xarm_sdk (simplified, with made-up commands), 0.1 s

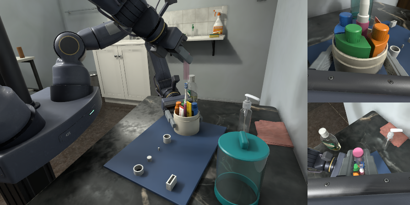R 510 94 257, 55 53 -64, 69 -72 0, 18. L 513 92 43, 42 -87 -25, -90 -43 0, 89. Base. Camera 526 -465 365, -20 89 -41, 98 18 -8
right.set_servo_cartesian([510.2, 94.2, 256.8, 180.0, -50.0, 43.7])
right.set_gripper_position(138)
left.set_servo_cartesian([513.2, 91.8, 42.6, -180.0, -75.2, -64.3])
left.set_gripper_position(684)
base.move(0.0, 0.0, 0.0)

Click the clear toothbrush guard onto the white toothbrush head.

right.set_servo_cartesian([508.8, 93.3, 248.1, 180.0, -50.0, 43.6])
right.set_gripper_position(70)
left.set_servo_cartesian([513.3, 91.9, 42.6, -180.0, -75.1, -64.2])
left.set_gripper_position(626)
base.move(0.0, 0.1, 0.0)
